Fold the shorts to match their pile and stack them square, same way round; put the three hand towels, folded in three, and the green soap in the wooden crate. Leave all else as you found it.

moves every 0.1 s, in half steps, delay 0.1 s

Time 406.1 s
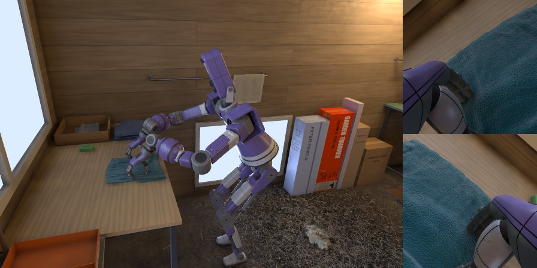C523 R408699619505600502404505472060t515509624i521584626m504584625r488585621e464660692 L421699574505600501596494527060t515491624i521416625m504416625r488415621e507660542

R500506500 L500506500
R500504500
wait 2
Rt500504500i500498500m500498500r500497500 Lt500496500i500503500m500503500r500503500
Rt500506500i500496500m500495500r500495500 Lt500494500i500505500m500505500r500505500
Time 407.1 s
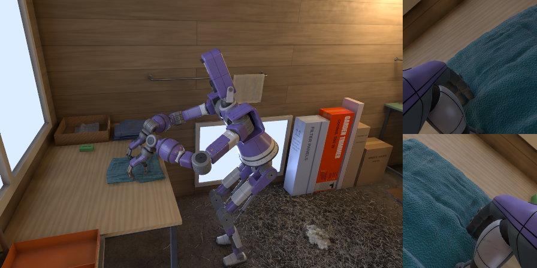C523 R409699619505600501404505472049t515515624i521579626m504579625r488578621e464660692 L421699574505600501596495527050t515486625i521421625m504421625r488422621e507661542

Rt500504500i500495500m500495500r500495500 Lt500496500i500505500m500505500r500505500
Rt500504500i500494500m500495500r500495500 Lt500496500i500505500m500505500r500505500
Rt500504500i500494500m500496500r500495500 Lt500495500i500505500m500505500r500505500
Rt500504500i500494500m500496500r500495500 Lt500495500i500505500m500505500r500505500
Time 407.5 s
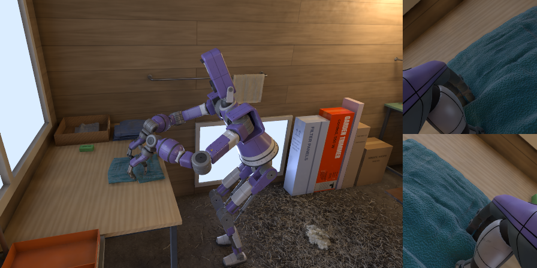C523 R409699619505600501404505472040t515518624i521573626m504573625r488572621e464660692 L421699574505600501596495527041t515483625i521427625m504427625r488428621e507661542

Rt500505500i500494500m500496500r500495500 Lt500495500i500505500m500505500r500505500
Rt500505500i500494500m500496500r500495500 Lt500494500i500505500m500505500r500505500
Rt500505500i500493500m500496501r500495500 Lt500494500i500505500m500505500r500504500
Rt500506500i500493500m500496501r500495500 Lt500493500i500506500m500505501r500505500
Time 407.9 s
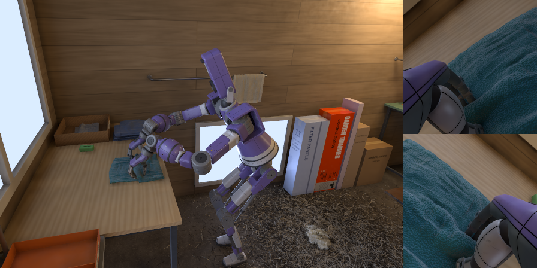C523 R409699619505600501404505472031t515522625i521567626m504568625r488566622e464660692 L421699574505600501596495527031t515479625i521432626m504433625r488434621e507661542

Rt500506500i500493500m500495500r500495500 Lt500493499i500506500m500505500r500505500
Rt500506499i500493499m500494499r500495500 Lt500493500i500506500m500505500r500505500
Rt500507499i500492499m500494499r500495500 Lt500493500i500506500m500506500r500505500
Ri500493500m500495500r500495500 Lt500494500i500506500m500505500r500505500
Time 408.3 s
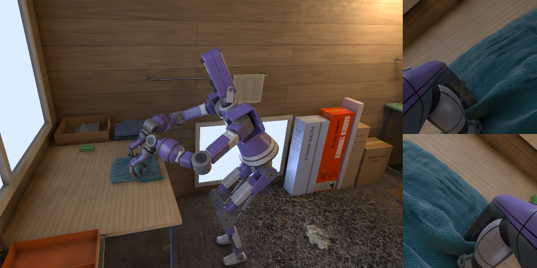C523 R409699619505600501404505472019t515527625i521559626m504562625r488560622e464660692 L421699574505600501596495527019t515473625i521439626m504439625r488440621e507661542

Rt500505500i500494500m500495500r500495500 Lt500492500i500507500m500506500r500505500
Rt500506500i500493499m500495500r500495500 Lt500491499i500507499m500506499r500505500
Rt500507500i500492498m500495500r500495500 Lt501493499i500508499m500506500r500505500
Rt500503499i500492498m500494500r500495500 Lt501496499i500508499m500506500r500505500
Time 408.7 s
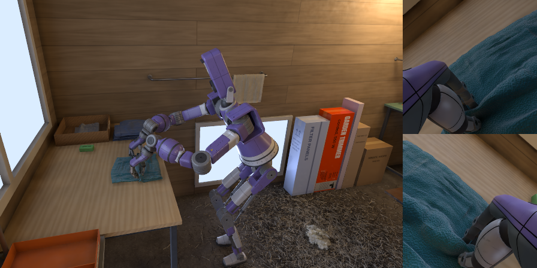C523 R409699619505600501404505472012t515529625i521554626m504557626r488553622e464660692 L421699574505600501596495527010t514470626i521444626m504445626r488446622e507661542

Ri499497499m500494499r500495500 Li500508498m500507499r500505500
Rm500493499r500496500 Lt501492498i499505498m500503498r500505500
Rm500493499 Lt502478494i498510496m501505497
Rm500494499 Lt504465488i498516493m501509495
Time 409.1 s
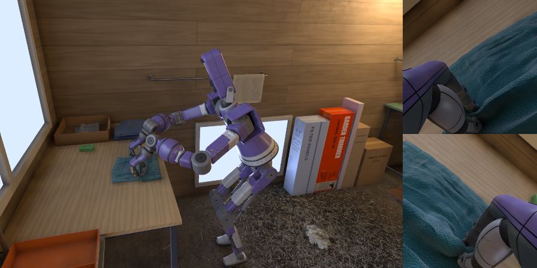C523 R408699619505600501404505472010t515526625i521550625m504552626r487548622e464660692 L420699574505600501596495527008t514472626i521449626m503448626r487452622e507661542

Rt502518496i500492497m500496497 Lt506457481i498521490m501512494
Rt503531490i499485493m501493495
Rt504540484i498480490m501490494
Rt504539483
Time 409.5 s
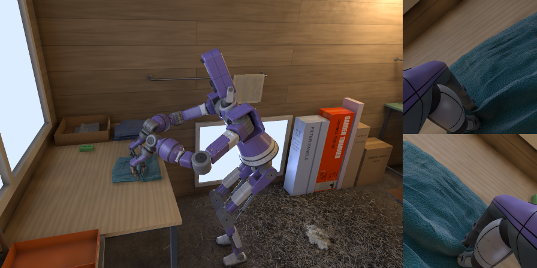C523 R409699619505600502404505472005t515528625i520547625m504549625r488547622e464660692 L421699574505600501596494527005t513468625i521449626m501448626r487452622e507661542

Li498523489m504512494
Ri498479489
Rt504538483m503491495
hold
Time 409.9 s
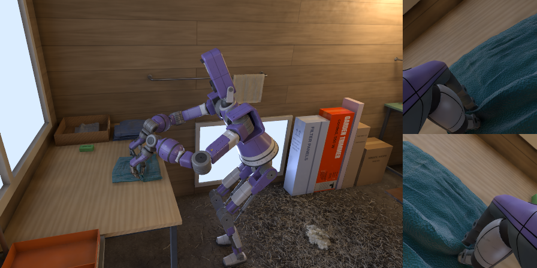C523 R409699619505600502404505472003t516530625i521549625m503549624r488547622e464660692 L421699574505600501596495527005t514468625i521449626m505448626r487452622e507661542

Rm501490495
hold
hold
hold
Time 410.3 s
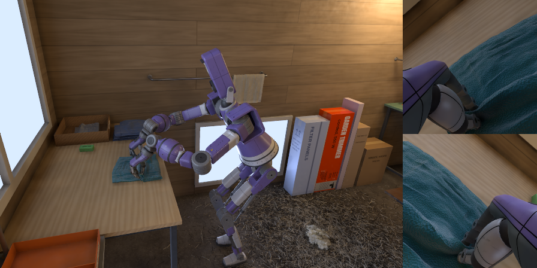C523 R409699619505600501404505472003t516531625i521549625m503548625r488547622e464660692 L421699574505600501596495527005t514468625i521449626m505448626r487452622e507661542

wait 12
R500496500 L500496500
R500488500 L500488500499500502500
R499478502499500502500i497479489 L500480500
R499472502499500504500t503538483 L502474501499500502500
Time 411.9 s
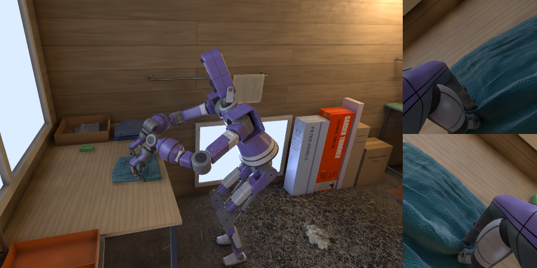C523 R409697619505600502404505472003t516531625i521549625m502548624r488547622e464659692 L421698574505600501596495527005t515468625i521449626m505448626r487452622e507660542

R500468500 L502470501499500502500e498482493
R500464500499502502500 L500466500499500504500
R500460500499500504500m503490495 L501462498
R502458501499500504500 L501460498499500502500
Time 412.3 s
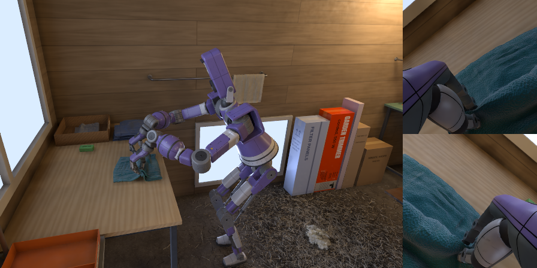C523 R409691619503600501404503472002t516531625i522549625m502548625r488547622e463657692 L421691574503600500596497527005t515468625i521449626m505448627r487453622e506657540

R500454500499500504500 L500454500499500504500
R499450502498500506500 L500452500498500506500
R498446501497500510500e494476509 L498450501498498508500
R495442503497500512500e494474509 L495446503497498510500
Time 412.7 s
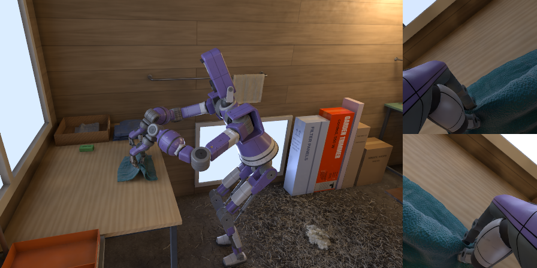C523 R409681619499600500404499472002t517531625i522550625m502548625r488547622e462653693 L421682574500600500596501527005t515468625i521449626m505448627r487453622e505654540

R491438504497498512500e494474509 L493442504497500512500
R486436505497498512500 L489440503496500514500t505460482
R484438504497498512500 L484440504496498514500
R482440506496500514500 L482440506496498514500
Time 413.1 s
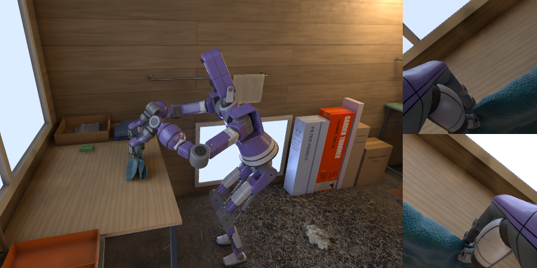C523 R406666619489599497405488471002t517532625i522550626m502548625r488547622e460646694 L418668574490599497595511528004t515467625i521448626m505447627r487452622e503648540

R479446509496500515500 L481444507496498514500e486472507
R477450508496498515500 L481448509496500514500
R474456512498500514500 L478454511496500514500
R472460513502500517500 L476460512498500516500
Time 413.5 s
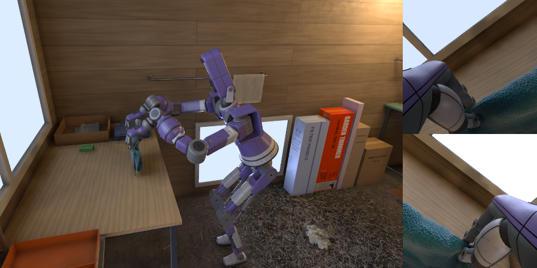C523 R401655621479598494407479471002t517532625i522550626m502548625r488547622e460644696 L414657576481598495594520529004t515467625i521448626m505447627r487452622e501644541

R469464517502500517500 L475462516500500516500
R465464522502500517500 L473464522500500516500
R462466527502502517500 L470466527500498516500
R461470529502502515500 L469468529500498516500
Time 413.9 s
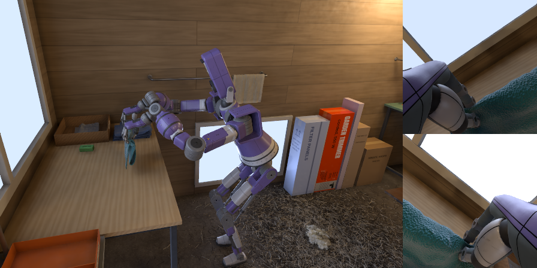C523 R394647624467594495410467471002t517533624i522551626m502549626r488547622e460641697 L408648579469595494591531529004t515466625i521447626m505446627r487452622e498642544

R459474529502500515500e502484517 L468470533500500516500m500515492
R459476530502500515500e502486517 L467474532500500515500
R458478532503500513500 L466478534500500515500
R456482532503500513500 L467480537500500515500m495514492
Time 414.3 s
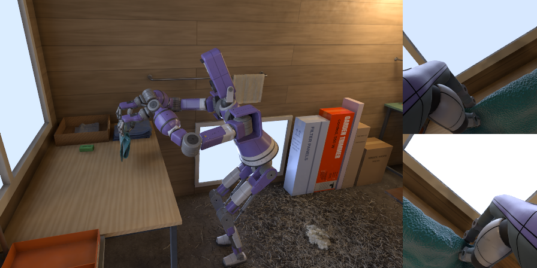C523 R385640631457590497414458471002t517533624i522551626m502549626r488547622e460638700 L401641586459591494586541529004t515466625i522447626m510447627r487452622e493640550

R459484530501502513500 L468482535499500512500
R463486530501502513500 L470486534499500510500e484486531
R464490528501500511500 L471488532501500511500
R466494526502500509500 L474490528499500510500
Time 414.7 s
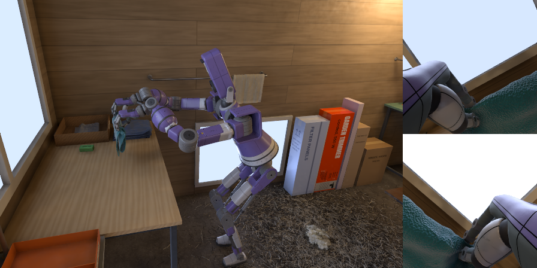C523 R374636638448585499419450471001t517534624i522551626m502549626r488547622e460637702 L392637595450586493582549529004t514465625i521447626m500447627r487452622e489637559

R469494523502500509500 L476492527499500510500
R472496521500500508500 L477494523500500508500
R476498519500500506500 L480496520500500506500m504515492
R481498516500500506500 L485496517500500506500
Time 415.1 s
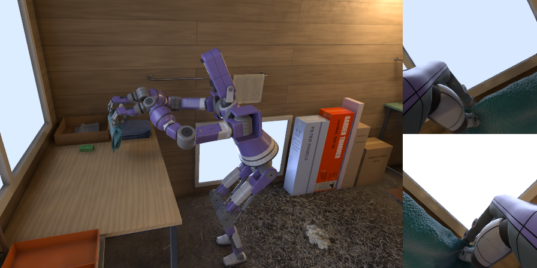C523 R368635643444583499421446470001t517534624i522552626m502549626r488547622e461637703 L387635600445583493579554529004t514465625i521447627m500447627r487452622e487637564

R490498508 L494498509
hold
R500500500
hold
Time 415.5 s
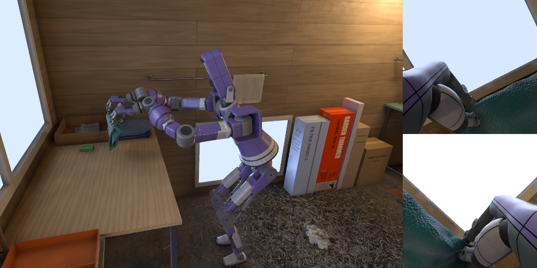C523 R365635645441581499423444470001t517534624i522552626m502549626r488547622e461637703 L385635602443582493577556529004t515465625i522447627m508446628r487452622e486637567

hold
hold
hold
hold
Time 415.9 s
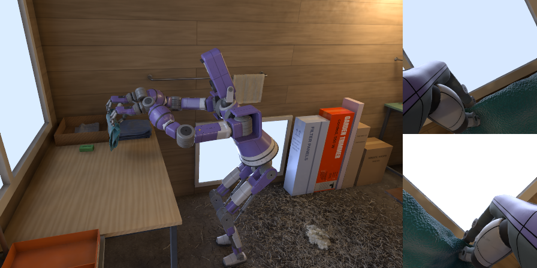C523 R365635645441581499423444470001t517534624i522552626m502549626r488547622e461637703 L385635602443582493577556529004t515465625i522447627m508446628r487452622e486637566

hold
hold
hold
hold
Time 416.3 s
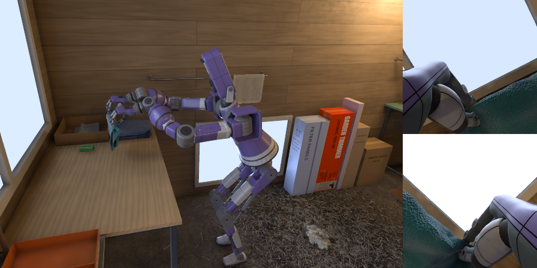C523 R365635645441581499423444470001t517534624i522552626m502549626r488547622e461637703 L385635602443582493577556529004t515465625i522447627m508446628r487452622e486637566

hold
hold
hold
hold
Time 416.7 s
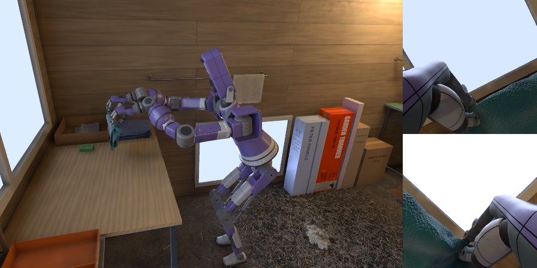C523 R365635645441581499423444470001t517534624i522552626m502549626r488547622e461637703 L385635602443582493577556529004t515465625i522447627m508446628r487452622e486637566

hold
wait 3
Re498512491
Re497530479
Re498536475
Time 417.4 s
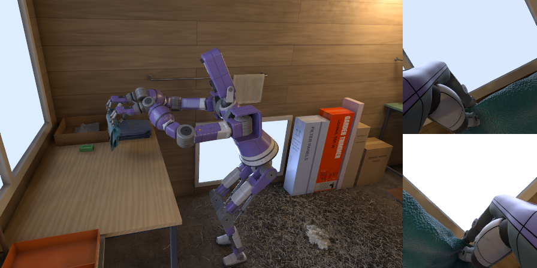C523 R365635645441581499423444470001t517534624i522552626m502549626r488547622e461638703 L385635602443582493577556529004t516465625i522447627m508446628r487452622e486637566

Re499534473
Re499530471
R500500500502502501500
hold
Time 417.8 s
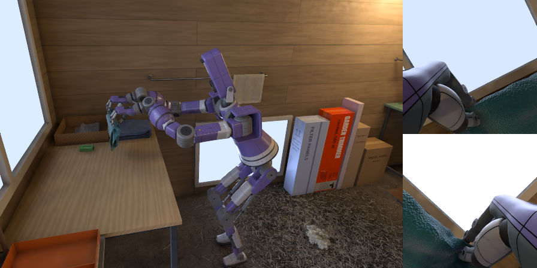C523 R365635645442581499423444470001t517534624i522552626m502549626r488547622e461646697 L385635602443582493577556529004t515465625i522447627m508446628r487452622e486637566

hold
hold
hold
B502499499
B506495497
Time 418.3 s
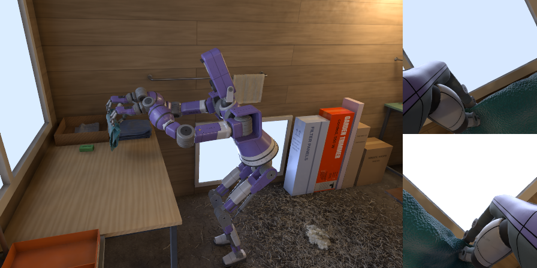C523 R365635645441581500423444470001t517534624i522552626m502549626r488547622e461646696 L385635602443582493577556529004t516465625i522447627m508446628r487452622e486637566

B513490494
B521484490
B528479486
B533475484
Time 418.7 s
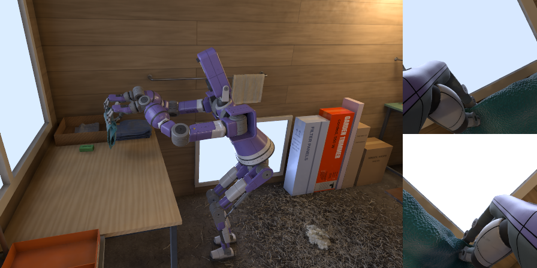C523 R358634653441581502422444472001t517534624i522552626m502549626r488547622e455646701 L377634609443582495578556528004t516465625i522447627m508446628r487452622e479637570

B537472482
B541469480
B545465478
B547463477
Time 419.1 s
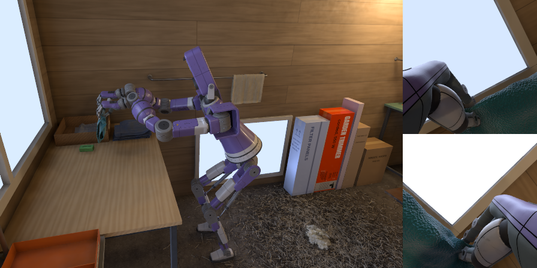C523 R339634673441581505421444477001t516534624i522552626m502549626r488547622e440646715 L356634629443582498579556523004t516465625i522447627m508446628r487452622e456637583

B549462476
B549463476
B547464477
B545465478
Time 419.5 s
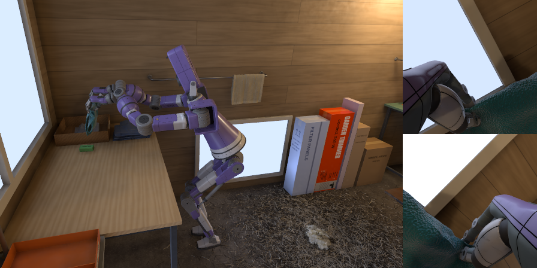C523 R317635701442581509419444483001t516534624i522551626m502549626r488547622e422646734 L330635655443582502581556517004t516465625i522447627m508446628r487453622e428637602

B542468479
B538471481
B533475484
B527479487
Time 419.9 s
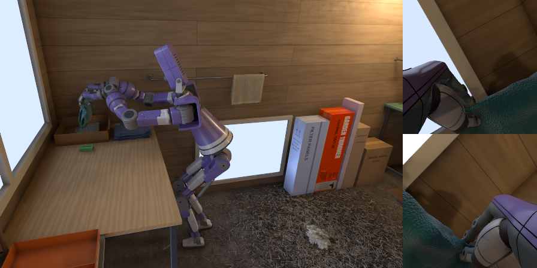C523 R300635725443581513418444488001t516534624i522551626m502549626r488547622e406646753 L310635679443582506582556512004t516465625i522447627m508447627r487453622e404637621

B521484490
B514489493
B507494496
hold
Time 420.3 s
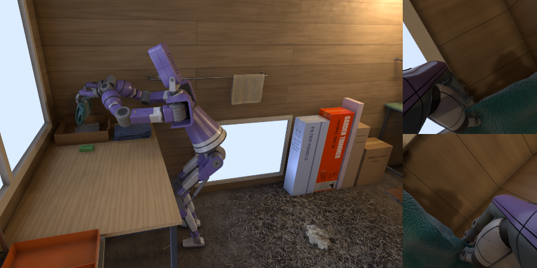C523 R293635737443581514418444490001t516534624i522551626m502550626r488547622e398646763 L302635690443582507582556510004t516465625i522447627m508447627r487453622e392637631

hold
hold
hold
hold
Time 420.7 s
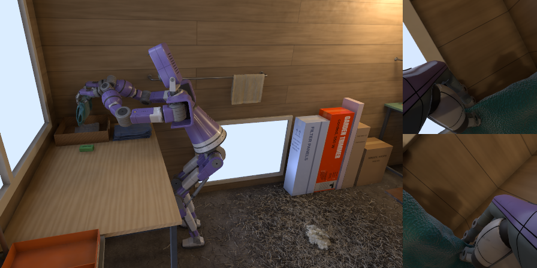C523 R293635736443581514418444490001t516534624i522551626m502550626r488547622e398646764 L303635690443582507582556510004t516465625i522447627m508447627r487453622e391637631

hold
hold
hold
hold
